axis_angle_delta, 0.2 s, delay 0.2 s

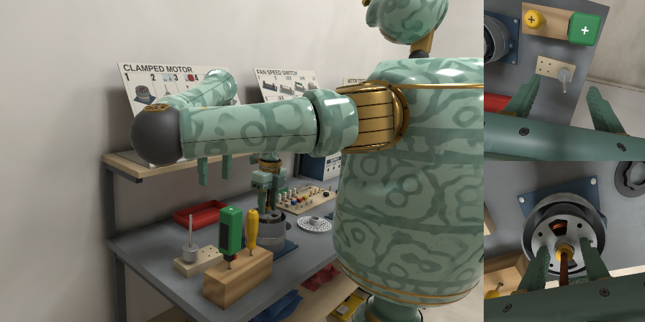R 402 1 131, -2 0 -100, -1 -100 0, 42. L 389 235 281, -1 0 -100, 1 100 0, 64. Base. Camera -194 779 548, 65 -71 -27, -73 -68 5

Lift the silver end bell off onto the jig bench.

right position: 0.0 0.0 0.0; rotation: -0.39 -0.92 0.00 0.5; gripper: 0.2
left position: 0.0 0.0 0.0
base: 0.0 0.0 0.0
